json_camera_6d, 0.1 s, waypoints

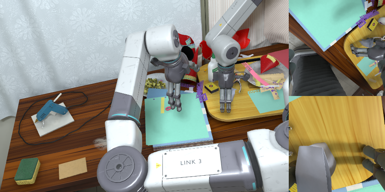R 315 18 1304, 14 77 62, -21 64 -74, 82, tips 0 -50 146, 12 49 147, -12 49 146. L 132 -28 1067, 35 50 79, 48 -82 31, 126, tips 0 75 145, 12 -74 147, -12 -74 147. Camera 917, -14 -77 -62
{"right": {"position": [0.315, 0.018, 1.304], "rotation": [0.967, 0.022, -0.253, -0.208, 0.638, -0.741], "gripper": 0.082, "thumb": [0.000, -0.050, 0.146], "index": [0.012, 0.049, 0.147], "middle": [-0.012, 0.049, 0.146]}, "left": {"position": [0.132, -0.028, 1.067], "rotation": [-0.803, -0.274, 0.529, 0.482, -0.820, 0.308], "gripper": 0.126, "thumb": [0.000, 0.075, 0.145], "index": [0.012, -0.074, 0.147], "middle": [-0.012, -0.074, 0.147]}}

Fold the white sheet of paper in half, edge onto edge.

{"right": {"position": [0.314, 0.019, 1.302], "rotation": [0.967, 0.023, -0.253, -0.208, 0.639, -0.740], "gripper": 0.089, "thumb": [0.000, -0.053, 0.146], "index": [0.012, 0.052, 0.147], "middle": [-0.012, 0.052, 0.146]}, "left": {"position": [0.132, -0.028, 1.067], "rotation": [-0.803, -0.274, 0.529, 0.484, -0.818, 0.311], "gripper": 0.126, "thumb": [0.000, 0.075, 0.145], "index": [0.012, -0.074, 0.147], "middle": [-0.012, -0.074, 0.147]}}
